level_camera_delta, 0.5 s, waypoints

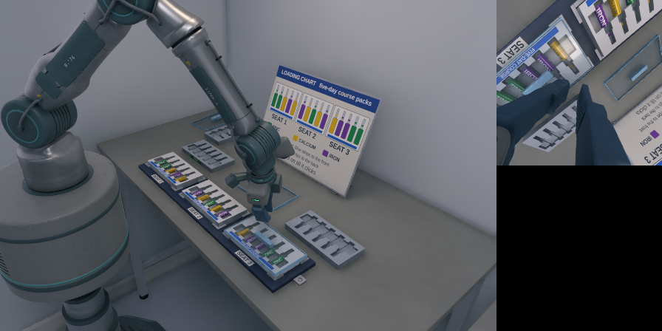R 41 630 825, 10 94 32, 25 -33 91, 18. Base. Camera 718, 0 52 86, 100 1 0

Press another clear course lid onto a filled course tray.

R498500571499405500500 B500500500
